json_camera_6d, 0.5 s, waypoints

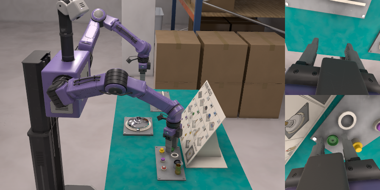R 142 257 1640, -2 91 42, -60 32 -73, 44. L 1 -90 2069, -2 91 42, -4 42 -91, 66. Base. Camera 937, 2 -91 -42
{"right": {"position": [0.142, 0.257, 1.640], "rotation": [0.796, 0.271, -0.541, -0.605, 0.324, -0.728], "gripper": 0.044}, "left": {"position": [0.001, -0.090, 2.069], "rotation": [0.999, 0.035, -0.024, -0.037, 0.415, -0.909], "gripper": 0.066}, "base": [0.000, 0.000, 0.000]}

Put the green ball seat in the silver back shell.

{"right": {"position": [0.142, 0.258, 1.641], "rotation": [0.796, 0.269, -0.543, -0.605, 0.324, -0.727], "gripper": 0.022}, "left": {"position": [0.000, -0.090, 2.069], "rotation": [0.999, 0.033, -0.026, -0.037, 0.415, -0.909], "gripper": 0.066}, "base": [0.000, 0.000, 0.000]}
